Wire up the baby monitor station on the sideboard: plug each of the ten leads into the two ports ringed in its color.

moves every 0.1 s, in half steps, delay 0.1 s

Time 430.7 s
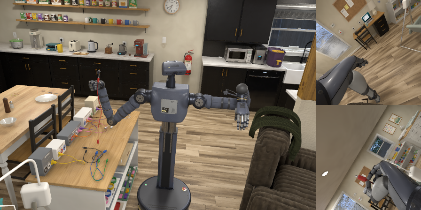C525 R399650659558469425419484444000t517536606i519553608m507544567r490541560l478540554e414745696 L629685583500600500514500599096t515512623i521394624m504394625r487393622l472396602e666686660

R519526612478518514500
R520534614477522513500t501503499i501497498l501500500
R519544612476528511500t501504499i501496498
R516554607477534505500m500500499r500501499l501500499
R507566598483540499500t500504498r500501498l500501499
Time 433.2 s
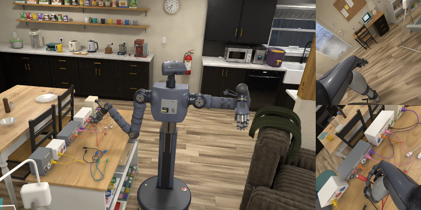C525 R362761704441559445471549582000t518537606i519553608m507545565r490542558l478542552e458768683 L629684584500600500514500599096t515512623i521394624m504394625r487393622l472396602e666686660

R478576474533534459500
R484568472538530463500e468488478
R485558474540526466500e468488485
R486550476537522473500t500503499i500497499m500499501r500500501l501499501e467488486
R484544479534518480500m500499502
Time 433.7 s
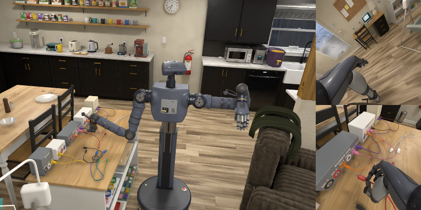C525 R358782698457589484511523597000t518537606i519553608m507545565r490542558l478542552e450765676 L629684583500600500514500599096t515512623i521394624m504394625r487393622l472396602e666686660

R480538487526512485500r500499502l501499502
R472534494518508491500m500500502
R471528500508504494500
R473522503503502498500
R481514503
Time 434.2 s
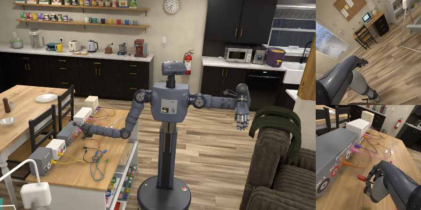C525 R352792696468594508523500597000t517537606i519553609m507544567r490541560l479540554e441761673 L629684583500600500514500599096t515512623i521394624m504394625r487393622l472396602e666686660

R489508502
R494502502
hold
hold
R500502500
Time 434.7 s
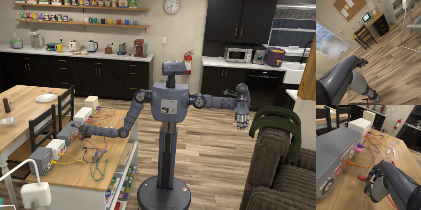C525 R349794697468594508524500597000t517537607i519553609m507544567r490541560l479540554e438760674 L629684583500600500514500599096t515512623i521394624m504394625r487393622l472396602e666686660

hold
hold
hold
R493498500499496496500
R482498502498492494500
R473498506498488494500
